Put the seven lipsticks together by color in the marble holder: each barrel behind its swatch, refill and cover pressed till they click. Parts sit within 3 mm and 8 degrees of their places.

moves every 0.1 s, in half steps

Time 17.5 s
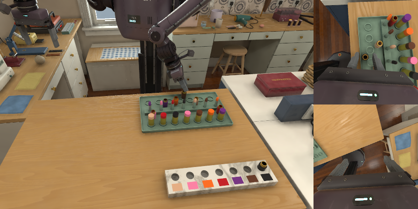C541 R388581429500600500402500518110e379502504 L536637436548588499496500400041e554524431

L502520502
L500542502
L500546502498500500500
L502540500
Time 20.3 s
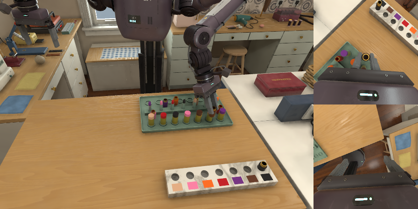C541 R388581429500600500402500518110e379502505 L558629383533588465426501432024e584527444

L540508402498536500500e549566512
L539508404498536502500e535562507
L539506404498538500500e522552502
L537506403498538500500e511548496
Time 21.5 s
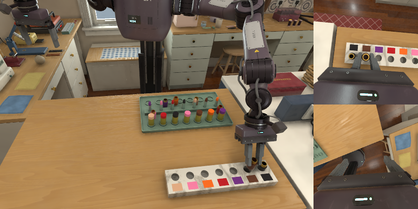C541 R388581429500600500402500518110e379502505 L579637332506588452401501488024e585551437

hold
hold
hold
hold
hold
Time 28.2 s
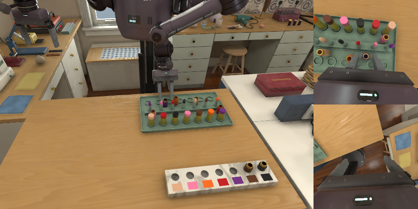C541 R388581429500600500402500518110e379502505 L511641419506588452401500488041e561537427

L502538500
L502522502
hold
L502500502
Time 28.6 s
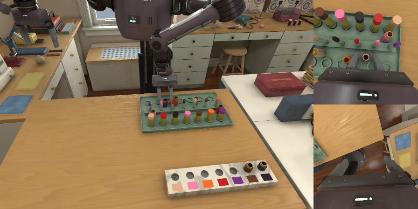C541 R388581429500600500402500518110e379502505 L511647419506588452401500488041e560541426

L502498502500500500460
hold
hold
hold
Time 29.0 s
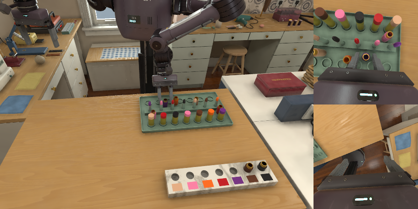C541 R388582429500600500402500518110e379502505 L511647419506588453401500488032e560541426

hold
hold
L502496502
L502476502
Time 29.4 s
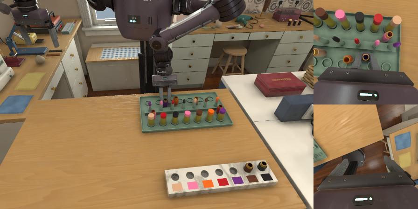C541 R388582429500600500402500518110e379502505 L511646419506588453401501488023e560541426

L502452500
L505428497
L511412488e546444536
L522412470e566452548
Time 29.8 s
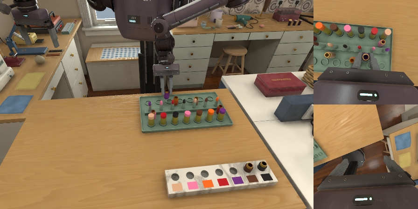C541 R388582429500600500402500518110e379502505 L512630416506588452401500488023e566531431

L534426452e579472552
L544460431
L553492417
L556508413
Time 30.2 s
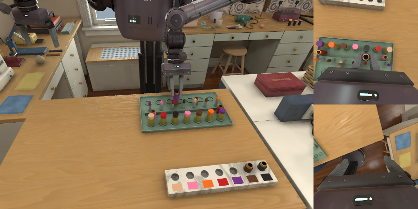C541 R388581429500600500402500518110e379502504 L522623400506588453401500488023e583531441

L556510413
L555510415e537540518
L555510417e532540514
L555512417e523540509
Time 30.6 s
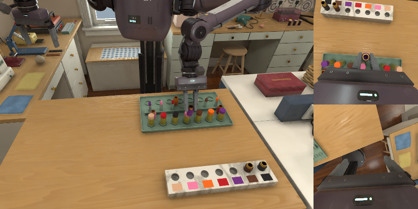C541 R388581429500600500402500518110e379502505 L535626381506588453401500488023e592539446

L555510415
L555512415
L553510415
L553510417
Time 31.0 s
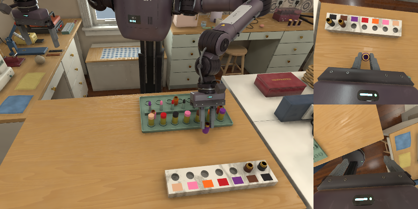C541 R388581429500600500402500518110e379502505 L547629361506588453401500488023e593543445

L553510417
L551508414
L551510416
L550512420
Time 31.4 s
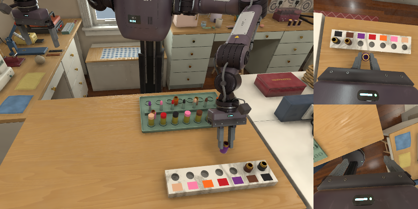C541 R388581429500600500402500518110e379502505 L559631342506588453401500488023e587546440

L545516427
L533520447
L518522469
L506516489
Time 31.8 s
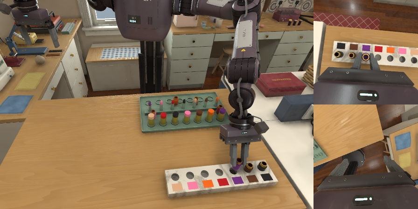C541 R388581429500600500402500518110e379502505 L566636331506588453401500488023e580550434

L500508500
hold
hold
L497498504
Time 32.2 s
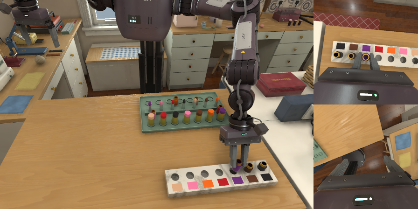C541 R388581429500600500402500518110e379502505 L566637331506588453401500488023e580550433

hold
hold
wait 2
L499496506
hold
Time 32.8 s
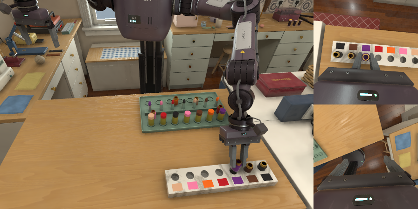C541 R388581429500600500402500518110e379502505 L566637331506588453401500488023e580550433

hold
L500498502
hold
L500502502
L500508502
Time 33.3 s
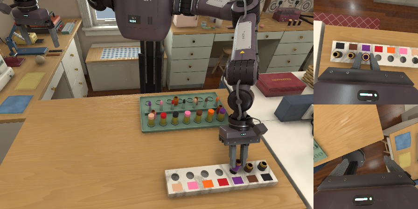C541 R388581429500600500402500518110e379502505 L566638331506588453401500488023e580550433

L499512504
L499514504
L500514502
L500514502
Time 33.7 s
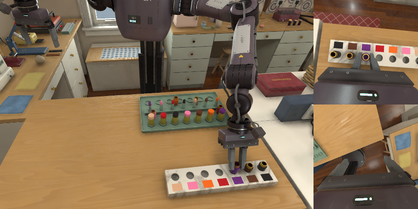C541 R388581429500600500402500518110e379502505 L566641331506588453401500488023e579552433

L499514504
L499516504
L500514502
L500508502
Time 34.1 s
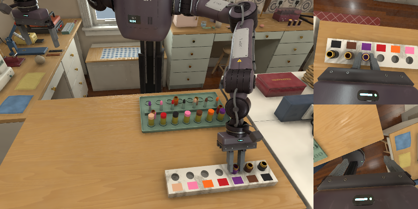C541 R388581429500600500402500518110e379502505 L566645331506588453401500488023e578554432

L499502504
L499502504
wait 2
L499500504
L499498504500500502515
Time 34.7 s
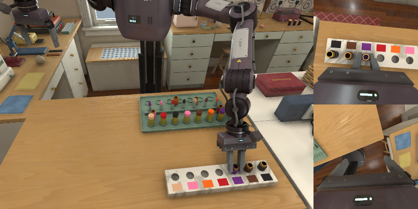C541 R388581429500600500402500518110e379502505 L566645331506588452401501488023e578554432

hold
hold
hold
hold
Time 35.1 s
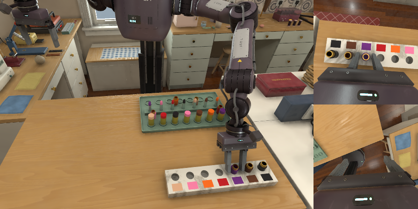C541 R388581429500600500402500518110e379502505 L565645332505588452401500488038e579554433

hold
L502492502
L501472506
L500456518
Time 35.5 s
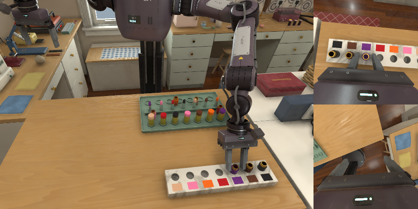C541 R388581429500600500402500518110e379502505 L565641332505588452401500488038e580553433

L506460554
L509474589
L511484608
L513490613500500500503
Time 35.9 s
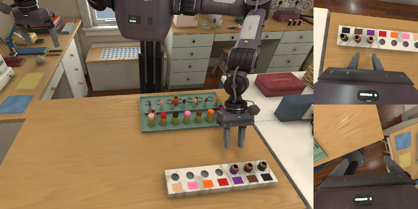C541 R388581429500600500402500518110e379502505 L568636351506587452401500488038e594549446

L511494610
L509496610
L509496612
L511496612502500500503
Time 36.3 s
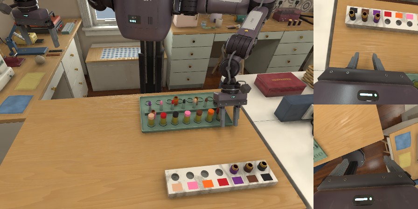C541 R388581429500600500402500518110e379502504 L570635375506587452401500488041e607553465

L513496613
L511496610
L511498608e517542601
L511502602
